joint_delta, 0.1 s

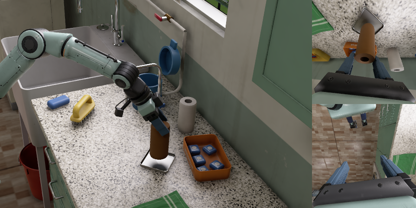R joints -65 31 -27 44 -6 115 37, 293 47 377, 0 0 -100, 0 100 0, 94. L joints 66 16 33 76 -41 45 35, 351 651 154, 28 47 -84, -86 52 0, 55. Torso joints 312. Camera 1282 -95 1019, -66 51 -55, 59 81 4

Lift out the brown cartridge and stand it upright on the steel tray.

R499499500503500499500500 L513504514515483488515495
